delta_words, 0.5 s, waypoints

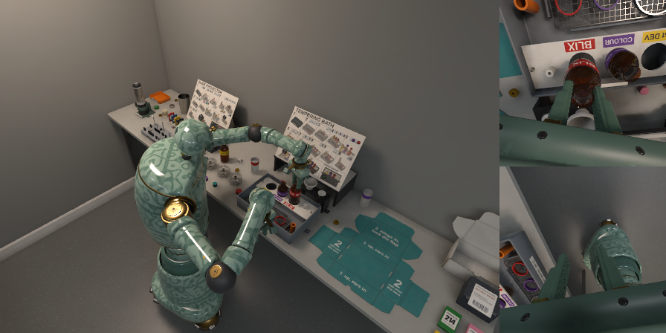R 45 976 713, 0 100 1, -74 0 -67, 38. L 233 1022 1051, 0 100 0, -44 0 90, 27. Base. Camera 2008, 0 65 76, 100 0 0

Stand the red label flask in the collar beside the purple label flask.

R right 0 L down 42 away 1 tipaway 0 close 6 B500500500
